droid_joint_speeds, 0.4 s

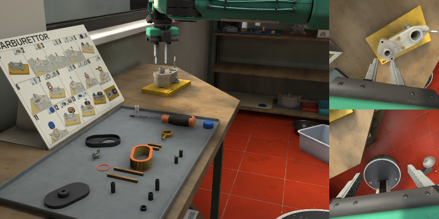R joints 101 37 -86 115 -77 96 -101, 488 -119 258, 0 0 -100, 0 -100 0, 110. L joints 91 26 -95 73 92 -86 15, 714 153 130, 1 0 -100, -52 -86 0, 28. Torso joints 578. Base. Camera -62 1171 404, 56 -75 -34, -80 -60 1

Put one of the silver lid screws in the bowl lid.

[0.00, 0.00, 0.00, 0.00, 0.00, 0.00, -0.01, 0.00, 0.06, 0.59, -0.02, 0.70, -0.02, -0.01, 0.78, 0.81, -0.001, 0.000, 0.000, 0.000]
